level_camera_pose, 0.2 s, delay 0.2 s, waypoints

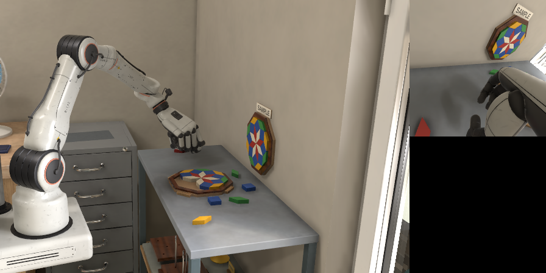R -52 582 1741, 11 98 18, 86 -1 -50, 16, tips 24 40 155, 24 94 157, 9 62 105, -14 57 94, -31 55 85. Base. Camera 618, 1 28 96, 100 -3 0
R487646685511598518586499450016t500500500i500500500m500500500r500500500l500500500 B500500500

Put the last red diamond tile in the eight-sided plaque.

R485646697513598517578500437015m500500499r500500499
